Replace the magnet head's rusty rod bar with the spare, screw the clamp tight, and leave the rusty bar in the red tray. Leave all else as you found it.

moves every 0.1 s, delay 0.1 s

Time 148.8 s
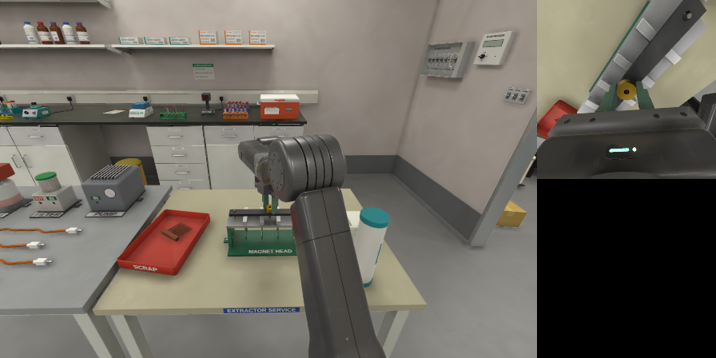C528 R503623422500600500569500428033e516541333

R500499500500525500500
R500499500501525500500
R500499500501518500500
hold
hold
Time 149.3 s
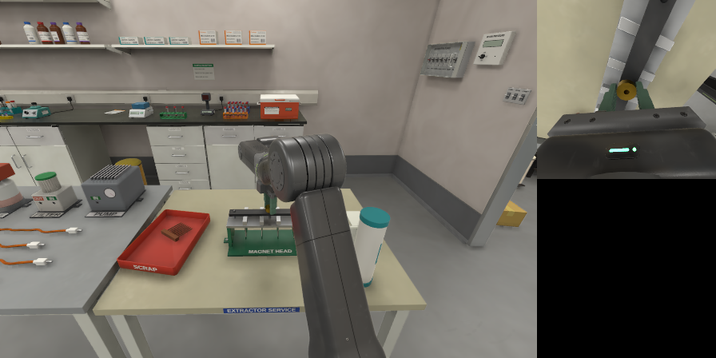C528 R503623422500600500545500411033e516541333

R499499499500515500500
R499499499500523500500
R499499500500518500500
R500499500
hold
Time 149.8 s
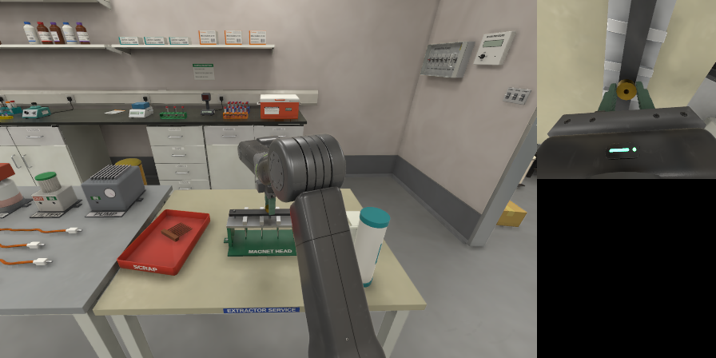C528 R503623422501600500528499404033e516541333

hold
R500499500501512500500
R500499500501519500500
R500499500500515500500
hold
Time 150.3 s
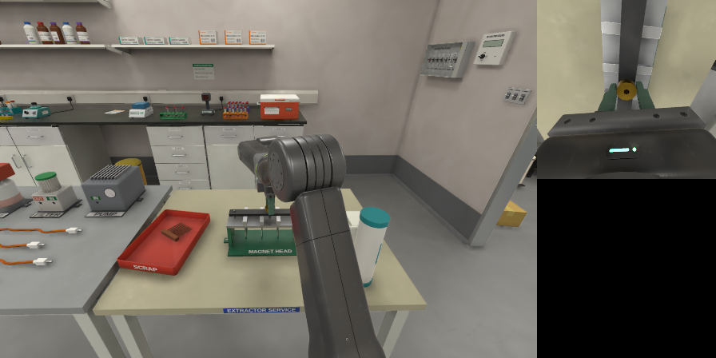C528 R503623422501600500516500401034e516541333

hold
R500499500500503501520
hold
hold
hold
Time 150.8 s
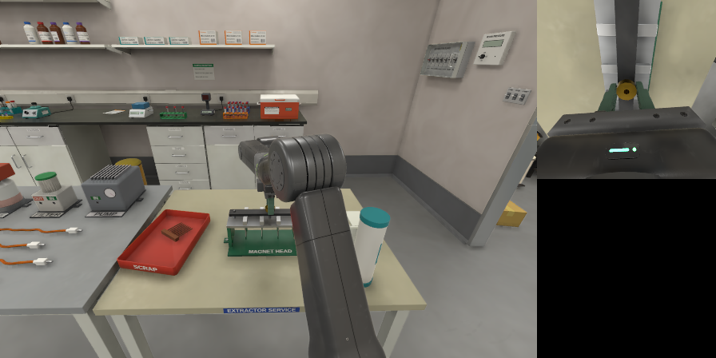C528 R503623422500600500512500401038e516541333

hold
hold
R500495499502499499500
R500490499504497499500
R501484499505495499500
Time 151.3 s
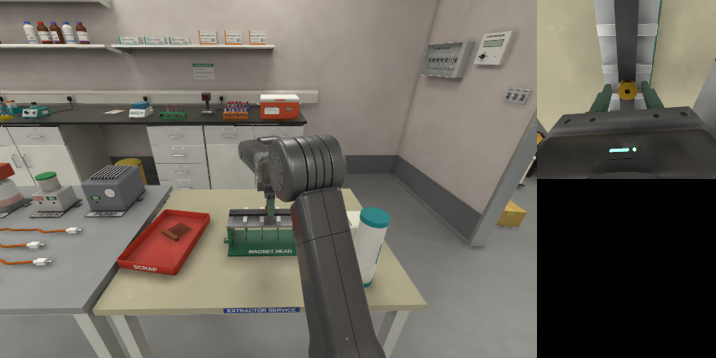C528 R503623422500600501511501401053e516540333

R501478499507493499500
R500474495510491498500
R500472488511489498500
R501473481512488498500
R501475478512489497500
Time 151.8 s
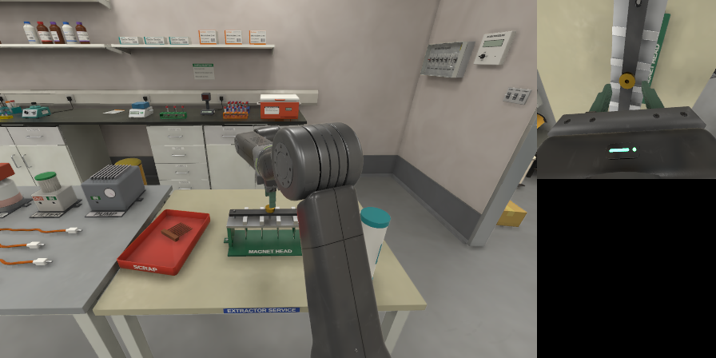C528 R503611420502599516525515404053e518533322

R501476476512489497500
R500477477511489498500
R501479480510490498500
R500483483508492498500
R500488488505494499500
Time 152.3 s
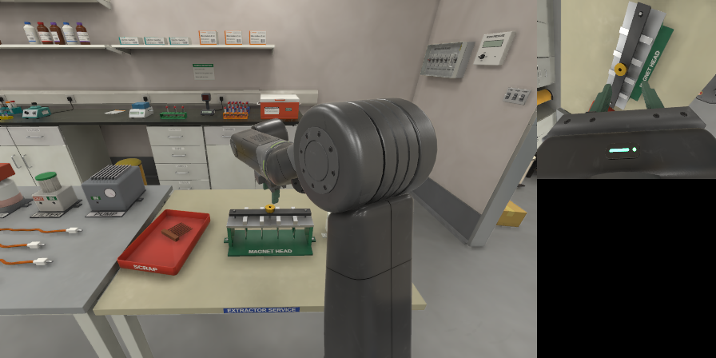C528 R503599409500593537545533417053e525522300

R501492492503496500500
R501496496
hold
hold
hold
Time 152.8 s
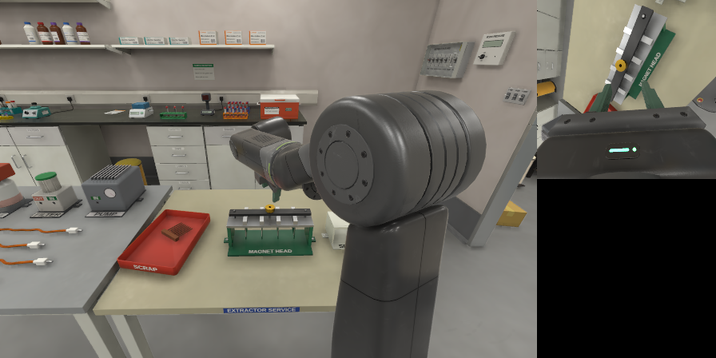C528 R503595405499591542551537422053e527520294

hold
hold
hold
hold
hold
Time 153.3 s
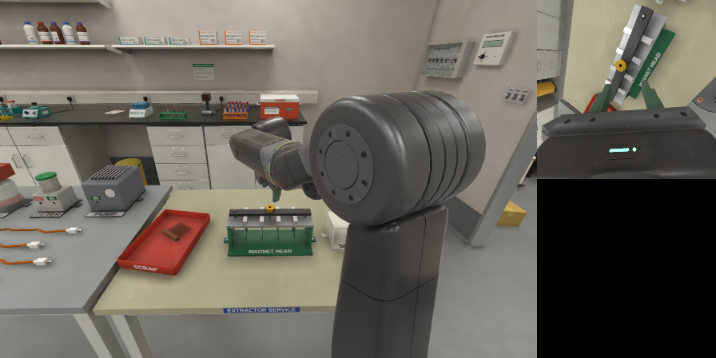C528 R503595405499591542551537422053e527520294

hold
hold
hold
hold
hold
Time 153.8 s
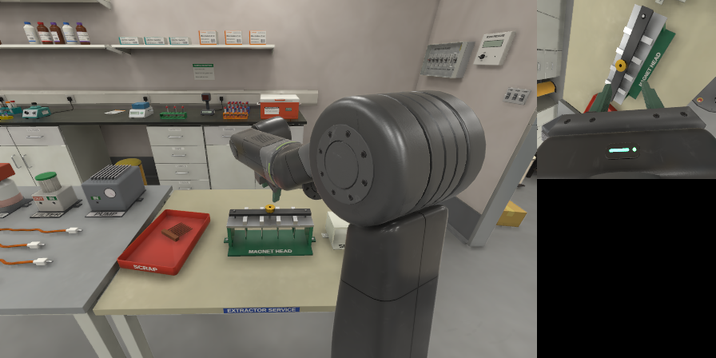C528 R503595405499591542551537422053e527520294

done
